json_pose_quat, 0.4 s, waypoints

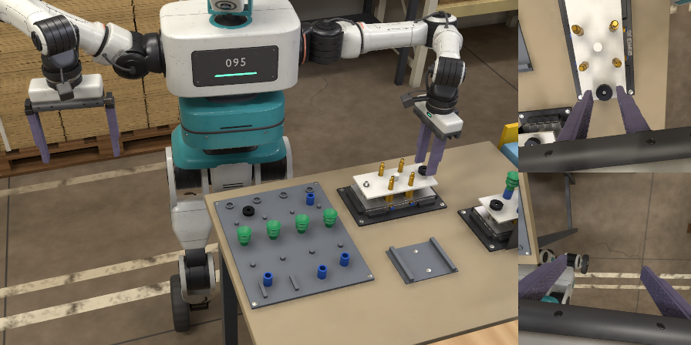R 370 -348 256, 0 0 -100, 0 -100 0, 128. L 320 445 88, 0 0 -100, -99 -16 0, 41. Base. Camera 1365 -159 991, -76 14 -64, 17 99 1
{"right": {"position": [0.370, -0.348, 0.256], "rotation": [0.000, -1.000, 0.000, 0.000], "gripper": 0.128}, "left": {"position": [0.320, 0.445, 0.088], "rotation": [0.001, -0.762, 0.647, -0.002], "gripper": 0.041}, "base": [0.000, 0.000, 0.000]}

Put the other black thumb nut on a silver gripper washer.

{"left": {"position": [0.321, 0.420, 0.138], "rotation": [0.002, -0.768, 0.641, 0.001]}}
